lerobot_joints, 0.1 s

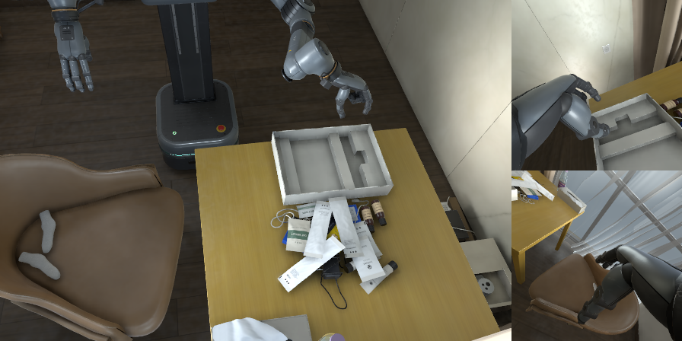R joints 35 81 -15 128 68 -84 51, 542 -272 1040, 0 0 -100, 100 0 0, 96, tips 17 -13 122, 29 106 124, 6 107 125, -18 107 121. L joints 52 47 -31 69 12 -100 108, 704 477 958, 30 15 -94, 6 -99 -14, 33, tips 17 -13 124, 27 -80 125, 6 -44 75, -13 -41 67. Torso joints 569. Camera 1429 34 1820, -54 12 -84, 15 99 4
{"right_j1.pos": 35.0, "right_j2.pos": 80.7, "right_j3.pos": -15.1, "right_j4.pos": 128.5, "right_j5.pos": 68.5, "right_j6.pos": -84.2, "right_j7.pos": 50.7, "right_grip.pos": 100, "right_thumb_x.pos": 16.8, "right_thumb_y.pos": -12.7, "right_thumb_z.pos": 121.9, "right_index_x.pos": 29.1, "right_index_y.pos": 105.9, "right_index_z.pos": 123.5, "right_middle_x.pos": 5.6, "right_middle_y.pos": 107.0, "right_middle_z.pos": 124.6, "right_ring_x.pos": -18.0, "right_ring_y.pos": 106.8, "right_ring_z.pos": 121.1, "left_j1.pos": 51.7, "left_j2.pos": 46.8, "left_j3.pos": -31.4, "left_j4.pos": 68.8, "left_j5.pos": 12.1, "left_j6.pos": -99.9, "left_j7.pos": 107.6, "left_grip.pos": 34, "left_thumb_x.pos": 16.9, "left_thumb_y.pos": -13.0, "left_thumb_z.pos": 123.8, "left_index_x.pos": 26.5, "left_index_y.pos": -79.9, "left_index_z.pos": 124.9, "left_middle_x.pos": 5.6, "left_middle_y.pos": -44.2, "left_middle_z.pos": 74.6, "left_ring_x.pos": -13.1, "left_ring_y.pos": -40.5, "left_ring_z.pos": 67.1, "t1.pos": 568.5}

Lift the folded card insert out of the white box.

{"right_j1.pos": 35.0, "right_j2.pos": 80.7, "right_j3.pos": -15.0, "right_j4.pos": 128.5, "right_j5.pos": 68.5, "right_j6.pos": -84.1, "right_j7.pos": 50.7, "right_grip.pos": 100, "right_thumb_x.pos": 16.8, "right_thumb_y.pos": -12.7, "right_thumb_z.pos": 121.9, "right_index_x.pos": 29.1, "right_index_y.pos": 105.9, "right_index_z.pos": 123.5, "right_middle_x.pos": 5.6, "right_middle_y.pos": 107.0, "right_middle_z.pos": 124.6, "right_ring_x.pos": -18.0, "right_ring_y.pos": 106.8, "right_ring_z.pos": 121.1, "left_j1.pos": 59.0, "left_j2.pos": 40.8, "left_j3.pos": -34.9, "left_j4.pos": 55.3, "left_j5.pos": 10.3, "left_j6.pos": -98.6, "left_j7.pos": 112.4, "left_grip.pos": 34, "left_thumb_x.pos": 16.1, "left_thumb_y.pos": -12.7, "left_thumb_z.pos": 123.8, "left_index_x.pos": 26.2, "left_index_y.pos": -79.6, "left_index_z.pos": 124.9, "left_middle_x.pos": 5.6, "left_middle_y.pos": -44.2, "left_middle_z.pos": 74.5, "left_ring_x.pos": -13.1, "left_ring_y.pos": -40.5, "left_ring_z.pos": 67.2, "t1.pos": 568.5}
